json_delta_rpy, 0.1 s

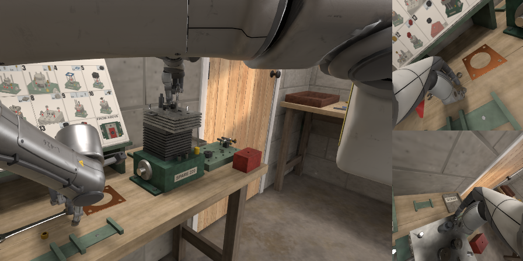R 697 -70 255, 0 0 -100, 64 -77 0, 9, tips 16 33 134, 16 68 136, 7 47 80, -11 44 71. L 605 308 33, 0 -1 -100, -100 1 0, 10, tips 16 -32 134, 17 -68 135, 8 -49 69, -11 -46 61. Base. Camera 42 512 422, 64 -71 -29, -73 -68 6

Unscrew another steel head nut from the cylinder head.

{"right": {"position": {"x": -0.4, "y": 0.2, "z": 0.0}}, "left": {"position": {"x": -0.5, "y": -2.4, "z": 18.0}, "rotation": {"roll": 0.2, "pitch": 0.2, "yaw": -0.5}, "index": {"index_x": 0.1, "index_y": -0.9, "index_z": 0.0}, "middle": {"middle_x": -0.5, "middle_y": 1.6, "middle_z": 3.2}, "ring": {"ring_x": 0.0, "ring_y": 1.0, "ring_z": 1.9}}}
